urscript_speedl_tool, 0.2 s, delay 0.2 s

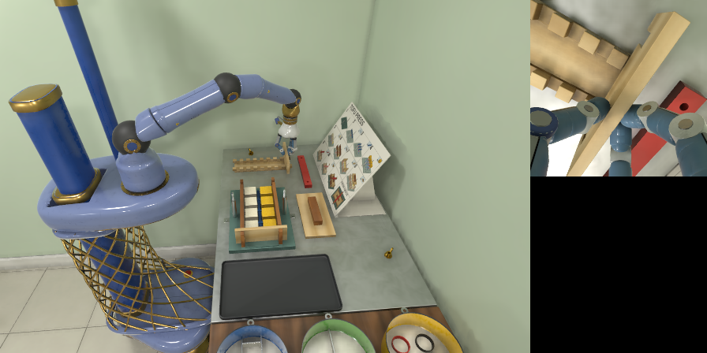R 83 750 1168, -5 100 -1, 100 5 6, 7, tips 0 -17 147, 6 6 144, -7 6 144. Base. Camera 817, -1 60 80, 100 2 0

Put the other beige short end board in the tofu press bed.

speedl(in_tool([-0.122, -0.093, -0.073, -0.02, -0.03, -0.97]), a=5)
rq_move(255)
set_thumb([0.000, -0.005, 0.001])
set_index([-0.019, 0.009, -0.013])
set_middle([0.015, 0.009, -0.012])
set_base([0.000, 0.000, 0.00])
